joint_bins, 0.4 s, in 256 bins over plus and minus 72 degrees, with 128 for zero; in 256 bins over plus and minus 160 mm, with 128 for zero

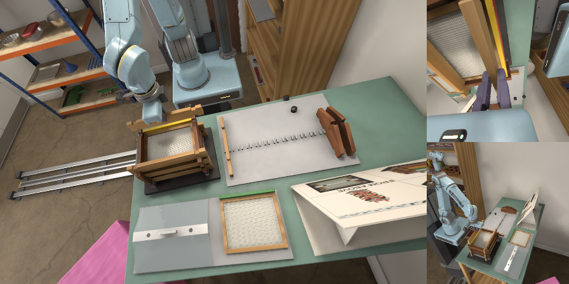R joints -8 8 -20 122 -12 60 -122, 421 -62 198, 0 1 -100, -100 -3 0, 11. Torso joints 497. Base. Camera 821 139 650, -51 -11 -86, 11 98 -19

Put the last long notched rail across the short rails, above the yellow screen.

124 131 120 130 132 122 122 1 128 128 128 128
